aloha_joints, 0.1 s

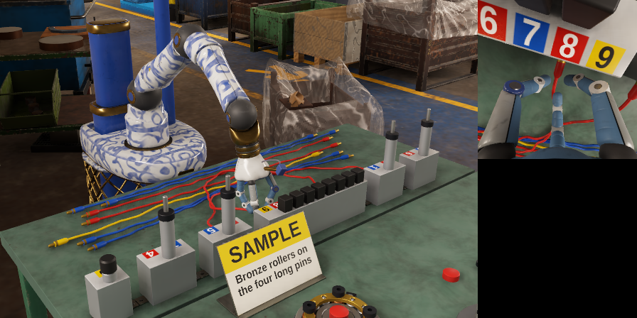R joints -5 46 -16 74 22 54 87, 667 -22 59, 17 8 -98, -23 -96 -12, 28, tips 0 -21 147, 18 10 147, -21 12 147. Torso joints 505. Base. Camera 1652 -839 764, -73 56 -40, 61 79 -1
[-0.094, 0.800, -0.286, 1.285, 0.376, 0.940, 1.523, 0.19, 0.000, -0.021, 0.147, 0.018, 0.010, 0.147, -0.021, 0.012, 0.147, 0.505, 0.000, 0.000, 0.000]

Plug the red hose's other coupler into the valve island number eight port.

[-0.095, 0.794, -0.288, 1.287, 0.375, 0.944, 1.524, 0.20, 0.000, -0.019, 0.147, 0.017, 0.010, 0.146, -0.024, 0.013, 0.148, 0.505, 0.000, 0.000, 0.000]
